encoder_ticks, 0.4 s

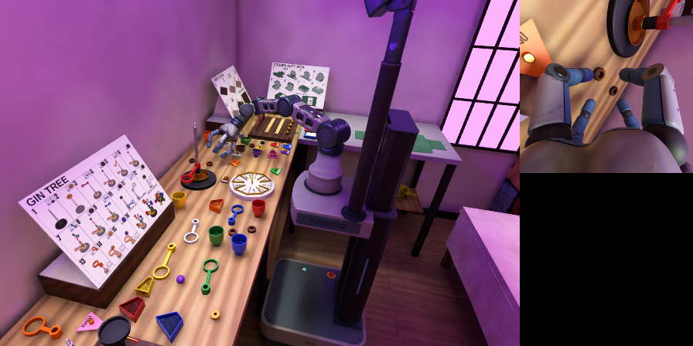R joints 93 -60 71 45 -61 37 12, 621 -242 76, 45 54 -71, 86 -6 50, 65, tips 0 -42 157, 42 0 157, 0 42 158, -43 0 157. Torso joints 592. Base. Camera 90 1104 802, 18 -84 -51, -97 -24 4
3110,1364,2852,2562,1350,2468,2182,65,0,-42,157,42,0,157,0,42,158,-43,0,157,592,0,0,2048

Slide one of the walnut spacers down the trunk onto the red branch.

3076,1348,2875,2557,1398,2440,2177,64,0,-42,158,41,0,157,0,41,158,-41,0,157,592,0,0,2048
